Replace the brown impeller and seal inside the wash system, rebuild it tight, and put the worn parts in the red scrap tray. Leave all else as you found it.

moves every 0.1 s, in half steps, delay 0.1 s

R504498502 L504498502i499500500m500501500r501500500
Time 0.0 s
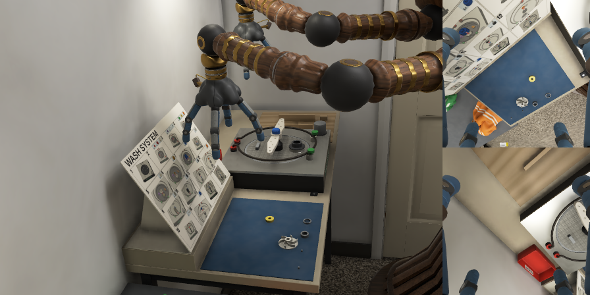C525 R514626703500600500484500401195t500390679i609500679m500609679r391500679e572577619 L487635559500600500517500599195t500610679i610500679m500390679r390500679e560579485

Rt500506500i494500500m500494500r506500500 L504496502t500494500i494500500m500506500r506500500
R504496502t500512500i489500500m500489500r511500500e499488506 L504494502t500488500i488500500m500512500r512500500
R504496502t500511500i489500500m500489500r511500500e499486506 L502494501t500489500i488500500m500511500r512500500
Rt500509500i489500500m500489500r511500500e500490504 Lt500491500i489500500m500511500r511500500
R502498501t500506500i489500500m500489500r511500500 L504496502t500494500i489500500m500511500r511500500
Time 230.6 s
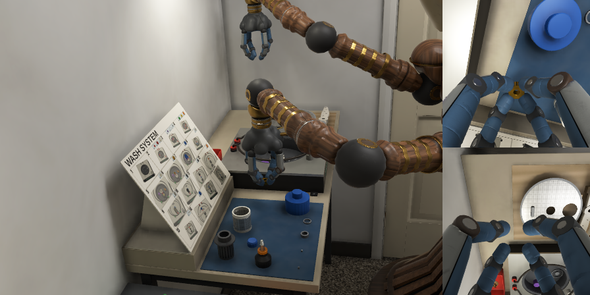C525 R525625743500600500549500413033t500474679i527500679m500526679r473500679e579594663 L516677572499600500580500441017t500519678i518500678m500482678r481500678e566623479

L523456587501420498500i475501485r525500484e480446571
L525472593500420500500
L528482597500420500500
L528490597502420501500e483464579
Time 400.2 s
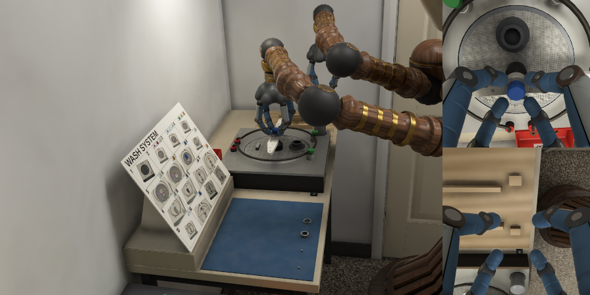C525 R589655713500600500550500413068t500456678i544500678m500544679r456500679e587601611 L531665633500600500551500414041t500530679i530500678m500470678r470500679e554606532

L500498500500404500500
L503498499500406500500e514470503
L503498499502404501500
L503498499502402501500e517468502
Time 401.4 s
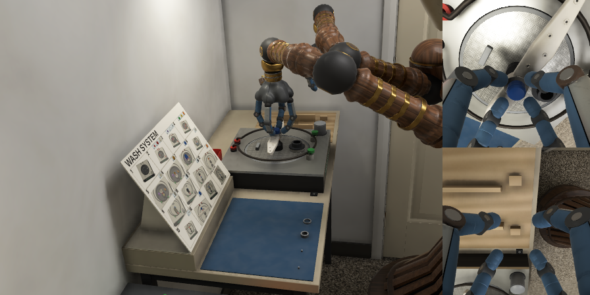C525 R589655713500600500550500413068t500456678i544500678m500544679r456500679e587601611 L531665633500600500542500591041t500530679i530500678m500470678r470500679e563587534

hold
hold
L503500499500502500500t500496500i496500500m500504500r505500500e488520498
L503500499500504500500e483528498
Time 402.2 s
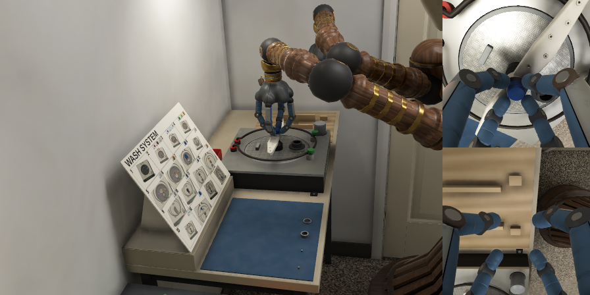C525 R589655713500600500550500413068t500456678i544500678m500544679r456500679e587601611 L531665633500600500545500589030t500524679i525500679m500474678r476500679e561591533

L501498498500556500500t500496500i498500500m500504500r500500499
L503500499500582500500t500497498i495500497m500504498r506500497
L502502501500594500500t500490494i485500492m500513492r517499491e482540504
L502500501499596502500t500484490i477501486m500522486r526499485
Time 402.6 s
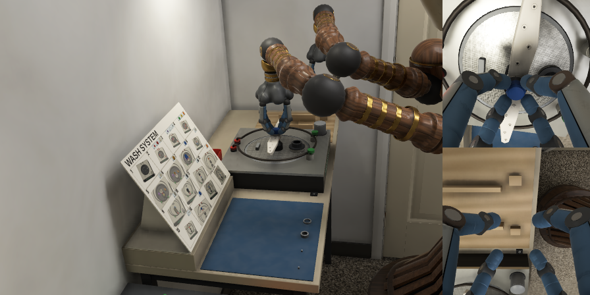C525 R589655713500600500550500413068t500456678i544500678m500544679r456500679e587601611 L532665633500600500582500558026t500522679i523499679m500476679r477501679e556600532

L503498499499598502500t500483490i475501485m500524486r527499484e486534506
L502498501500598500500
L502498501500596500500e487530507
L502498501500596500500
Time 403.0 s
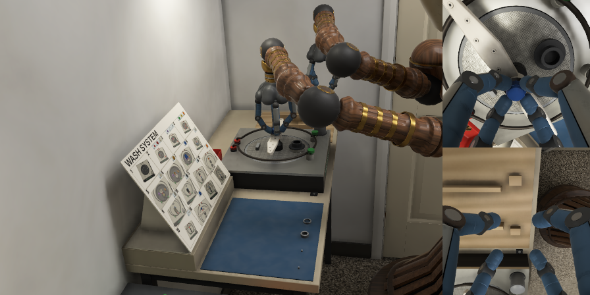C525 R589655713500600500550500413068t500456678i544500678m500544679r456500679e587601611 L532665633500600500599500487024t500521678i522500678m500478678r479501679e553608532

L502498501499596502500e492520507
L502498501499592502500e496510507
L502498501499586502500
L502498501500588500500e492522507
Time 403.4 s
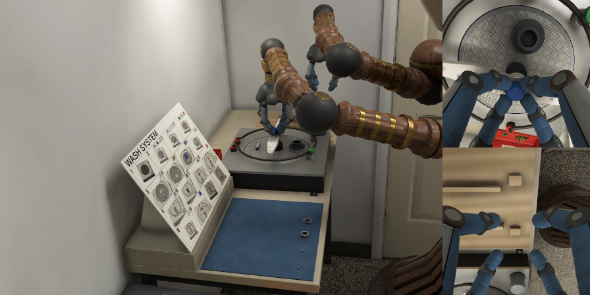C525 R589655713500600500550500413068t500456678i544500678m500544679r456500679e587601611 L531665633499600500566500425024t500521678i522500678m500478678r479501678e551612532

L502498501500594500500
L504498502500596500500e491526509
L504498502500596500500
L504498502499596502500e494524508
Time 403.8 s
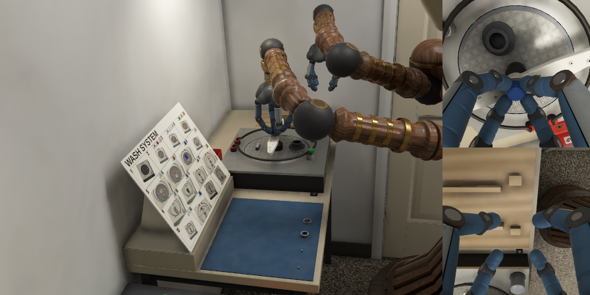C525 R589655713500600500550500413068t500456678i544500678m500544679r456500679e587601611 L531665633500600500510500400024t500521678i522500678m500478678r479501678e549617533

L504498502499598502500
L504498502499596502500e494520511
L504498502500594500500
L504498500500592500500e495516509
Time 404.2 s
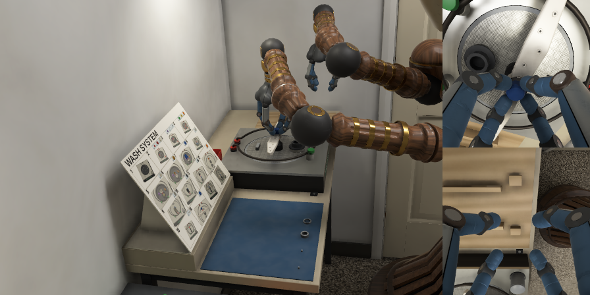C525 R589655713500600500550500413068t500456678i544500678m500544679r456500679e587601611 L531665633500600500440500420024t500521678i522500678m500478678r479501678e548622534

L504498500500572500500e500498504
L504498500499548502500m501523487r526497485e505478498
L504498500500534500500e508466498
L503498499500532500500
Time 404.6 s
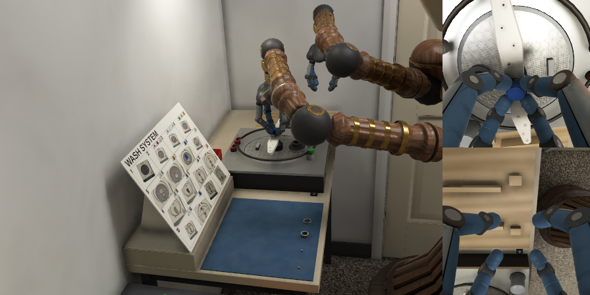C525 R589655713500600500550500413068t500456678i544500678m500544679r456500679e587601611 L531665633500600500406499466024t500521678i522500678m500478678r479501678e548621534

L503496499500532500500
L504498500500530500500e498506504
L504498500500530500500
L504496500500532500500e502494501
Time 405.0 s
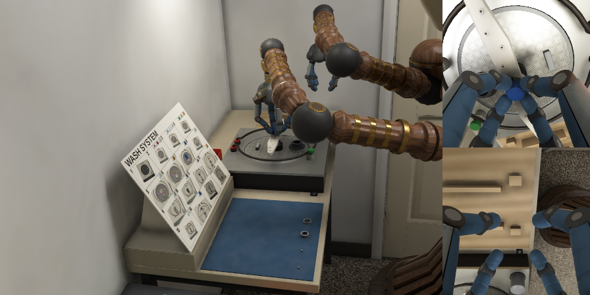C525 R589655713500600500550500413068t500456678i544500678m500544679r456500679e587601611 L531665633500600500401500490024t500521678i522500678m500478678r479501679e549619534

L503498499500532500500e506478497
L503498499500532500500
L503496499500532500500t500488494i481503490m502517491r520496489e500500504
L503498499500532500500t500487493m503518490r521495488
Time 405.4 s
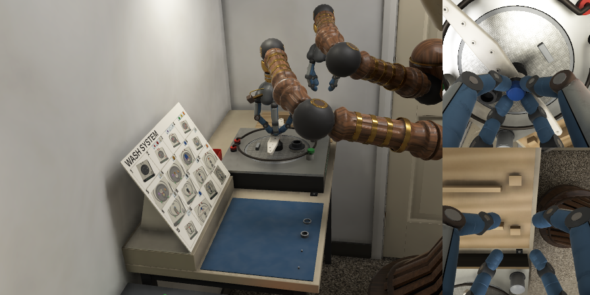C525 R589655713500600500550500413068t500456678i544500678m500544679r456500679e587601611 L531665633500600500401500514023t500521678i522498678m498478678r479502679e549617533

L504498500500532500500t500486492i479504488m504520488r524494486
L503498499500532500500t500484491i476504486m504523487r526494485
L503498499500532500500e498506504
L504496500500532500500i477505486r526494484
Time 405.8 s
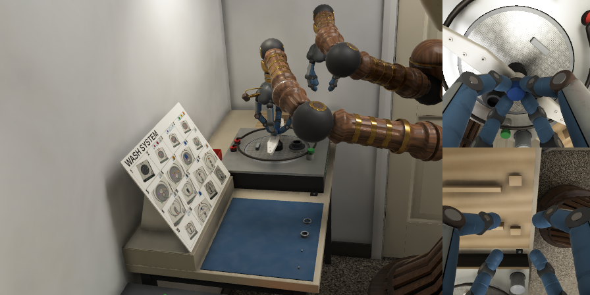C525 R589655713500600500550500413068t500456678i544500678m500544679r456500679e587601611 L531665633500600500406500535023t500521678i522498678m498478677r479502679e549619533

L503496499500534500500m505522487r526493484
L503496499500534500500
L504496500500532500500i478508487m508521487r526490485e502492501
L504496500499532502500i478510487m510522487e507474499
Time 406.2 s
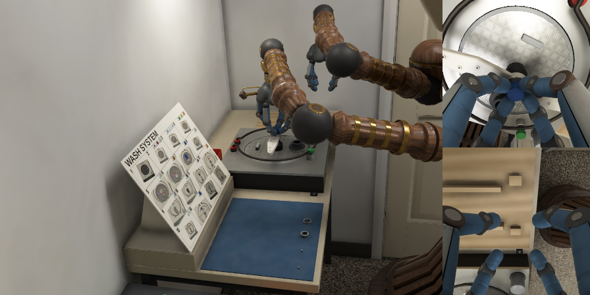C525 R589655713500600500550500413068t500456678i544500678m500544679r456500679e587601611 L531665633500600500419500559022t500520678i520495677m495479677r480505678e549620534

L504496500499526502500t499485491i478512487m511521487r525487485e505480503
L503496499500518500500t499485491i478514487m512521487r524486485
L503498499500498500500t499485491i478515487r524484486
Lt499485491i478517486m514521487r524483485
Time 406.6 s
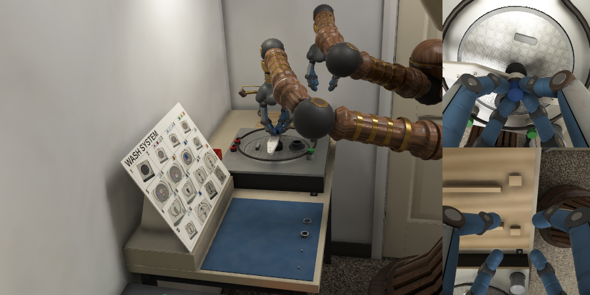C525 R589655714500600500550500413068t500456678i544500678m500544679r456500679e587601611 L531665633500600500429500570021t500520677i520494677m494479677r481506678e550616533

L503498499
L503498499500502500500t499485491i478518486m515521487r524482485
hold
Lt499488493i481510489m507517490r520490488
Lt500496498i494504497m504506497r506496497
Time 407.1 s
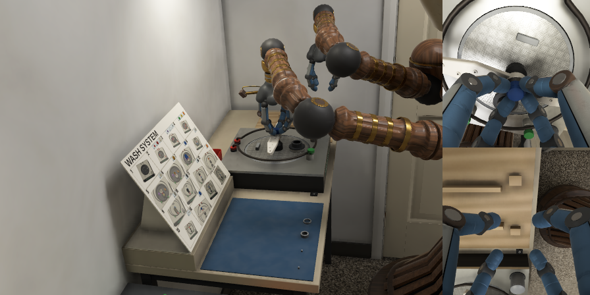C525 R589655714500600500550500413068t500456678i544500678m500544679r456500679e587601611 L531665633499600500426500567021t500520677i521495677m495479677r481504678e550616533

Lt500501500i500499500m500499500r500501500
Lt500501500i501500500m501499500r499501500
Lt500501500i502501500m501498500r499500500
Lt500502500i502501500m501498500r498499500
Lt500506500i506502500m501494500r493498500
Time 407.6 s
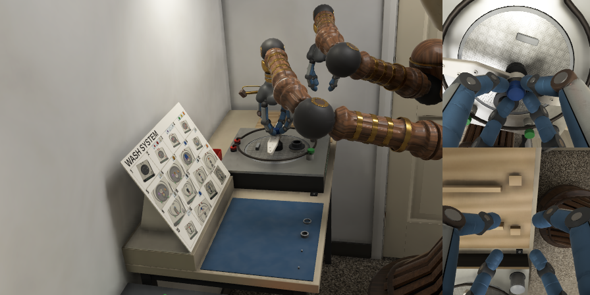C525 R589655713500600500550500413068t500456678i544500678m500544679r456500679e587601611 L531665633499600500426500567026t500523678i523494678m495477677r478506679e550616533

Lt500508500i506503501m503493501r491496500
Lt500505500i505504501m504495501r493496500
Lt500502501i503503501
Lm502499501
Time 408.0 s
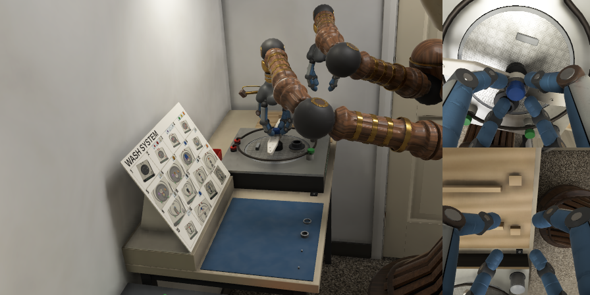C525 R589655713500600500550500413068t500456678i544500678m500544679r456500679e587601611 L531665633500600500426500568039t500530678i529498678m498471678r470502678e550616533

Li501501501
Li501501500r500499500
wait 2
L503474499t500506500i505500500m500495500r495500500
L501450494500498500500t500511500i511500500m500489500r489500500
L501440469500484500500t500514500i514500500m500486500r486500500
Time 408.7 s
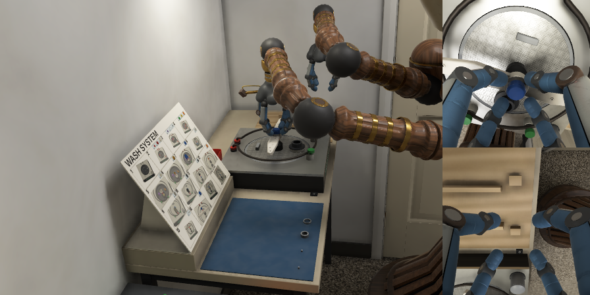C525 R589655713500600500550500413068t500456678i544500678m500544679r456500679e587601611 L531663633500600500426500568042t500531679i531500679m500469679r469500678e550616533

L497442437500470500500e515468451
L495450409500458500500e520468425
L494458392501452498500e524476409
L492466387501450498500e529480404
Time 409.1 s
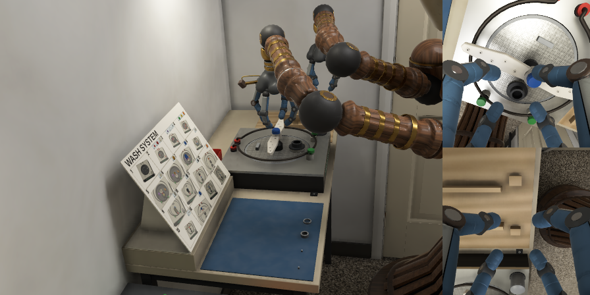C525 R589655714500600500550500413068t500456678i544500678m500544679r456500679e587601611 L530651621499600500414499551069t500545679i544500679m499456679r456500678e553609523

L492472384498450499500e534480407
L492476384498450499500e539480410
L493476385499448497500e543484412
L493476385499448497500e545488415
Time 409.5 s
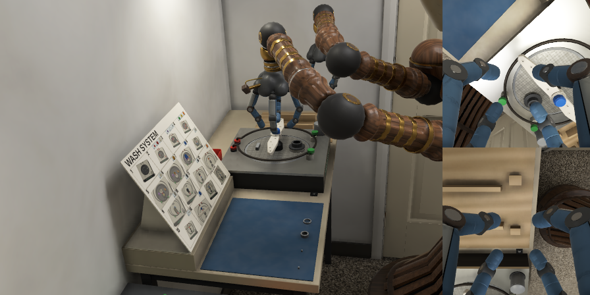C525 R589655713500600500550500413068t500456678i544500678m500544679r456500679e587601611 L529645599499600501402499520070t500545679i545500679m499455679r455500679e562603501

L493478385498450499500e549486422
L493480390498452499500e549488431
L495480400498456499500e548488440
L495484420498464499500e540490456
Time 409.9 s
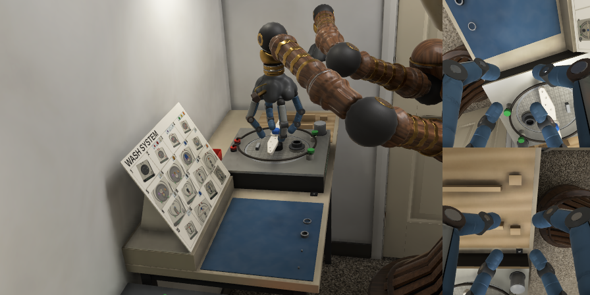C525 R589655713500600500550500413068t500456678i544500678m500544679r456500679e587601611 L527640570500600501403500477070t500545679i545500679m499455679r455500679e574600482

L497486442498474499500e527492471
L498492470498486499500
hold
hold
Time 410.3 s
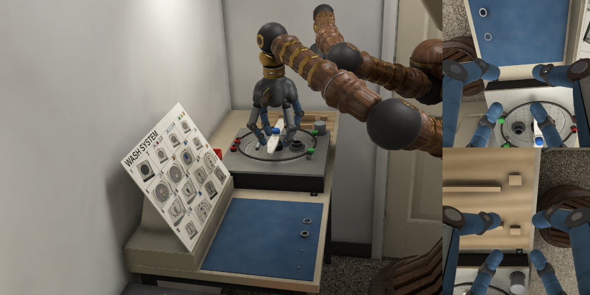C525 R589655713500600500550500413068t500456678i544500678m500544679r456500679e587601611 L526637557500600501410500457070t500545679i545500679m499455679r455500679e581598474

L504498502
hold
hold
hold
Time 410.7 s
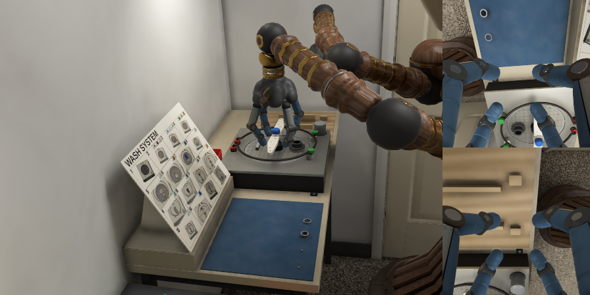C525 R589655713500600500550500413068t500456678i544500678m500544679r456500679e587601611 L526638557500600500410500457070t500545679i545500679m499455679r455500679e581598474

hold
hold
hold
hold
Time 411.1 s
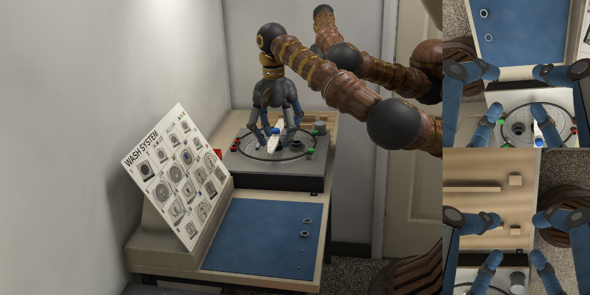C525 R589655713500600500550500413068t500456678i544500678m500544679r456500679e587601611 L526638556500600500410500457070t500545679i545500679m499455679r455500679e581598474

hold
hold
hold
hold
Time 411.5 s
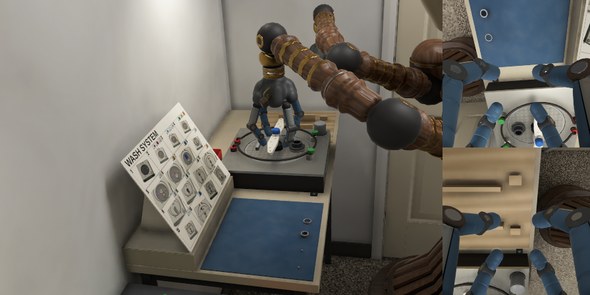C525 R589655713500600500550500413068t500456678i544500678m500544679r456500679e587601611 L526638556500600500410500457070t500545679i545500679m499455679r455500679e581598474

done
